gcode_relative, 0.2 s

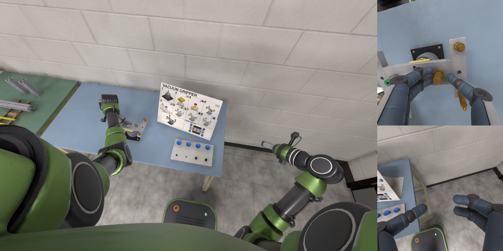R 442 -329 332, 59 -13 -80, -20 -98 1, 44, tips 0 -31 129, 12 30 131, -12 30 131. L 551 553 130, -3 -11 -99, 27 96 -12, 24, tips 0 21 145, 12 -21 147, -12 -19 147. Base. Camera 100 13 969, 51 9 -85, 18 -98 0

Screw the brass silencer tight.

T1 G91 G1 X0.0 Y0.0 Z0.0 A0.0 B0.0 C0.0 S43.7
T2 G91 G1 X0.0 Y0.0 Z0.0 A0.0 B0.0 C0.0 S26.8
T2 M100 (thumb) 0.0 -3.0 0.2
T2 M100 (middle) 0.0 2.5 -0.1
